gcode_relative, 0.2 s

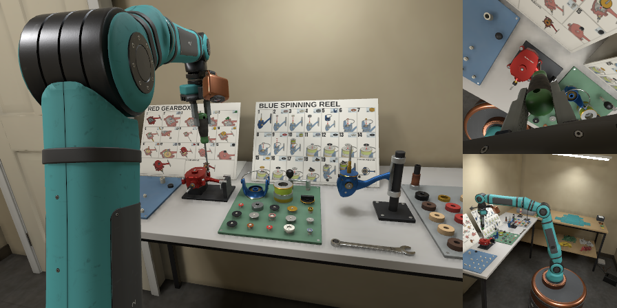R 799 161 237, 0 0 -100, 79 -62 0, 31. Base. Camera -18 -216 430, 89 31 -33, 31 -95 -7

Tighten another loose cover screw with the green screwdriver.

G91 G1 X0.7 Y-0.1 Z4.7 A0.0 B0.1 C1.8 S0.0
